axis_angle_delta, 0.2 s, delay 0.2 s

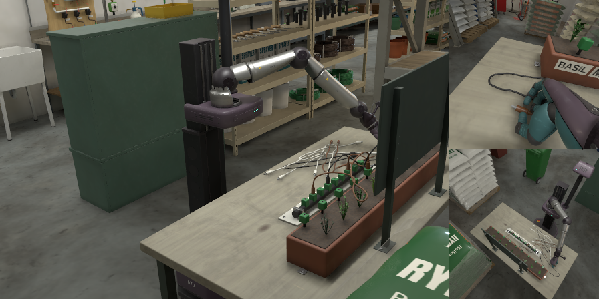R 632 467 7, 8 42 -91, 98 -20 0, 6, tips 18 31 106, 18 62 108, 7 43 75, -10 40 66, -21 39 59. Base. Camera 1397 -1479 845, -63 68 -38, 75 66 -6

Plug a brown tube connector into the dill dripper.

position: 0.0 0.0 -1.1; rotation: 0.54 -0.80 -0.26 0.1; gripper: 0.7; thumb: 0.0 0.0 0.0; middle: 0.0 0.0 0.0; little: 0.0 0.0 0.0
base: 0.0 0.0 0.0
